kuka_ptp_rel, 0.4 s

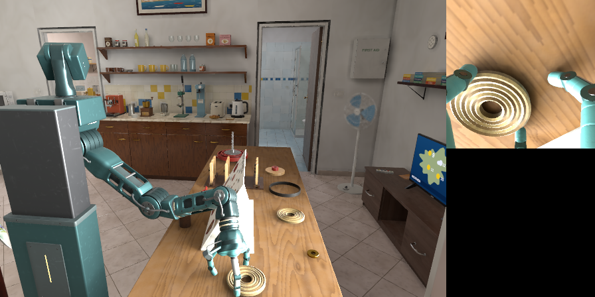R joints 102 50 61 -32 -87 -129, -97 -557 17, 0 0 -100, 93 37 0, 113, tips 0 -72 151, 44 25 153, -62 36 152. Torso joints 581. Base. Camera -815 -633 635, 95 13 -28, 13 -99 0

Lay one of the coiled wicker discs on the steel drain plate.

PTP_REL {A1 0.00, A2 1.16, A3 1.95, A4 0.05, A5 -2.62, A6 -1.65}
GRIP(103.8)
SET_thumb({thumb_x 0.0, thumb_y -2.7, thumb_z -0.3})
SET_index({index_x 4.1, index_y 2.2, index_z -0.1})
SET_middle({middle_x -4.3, middle_y 2.6, middle_z -0.2})
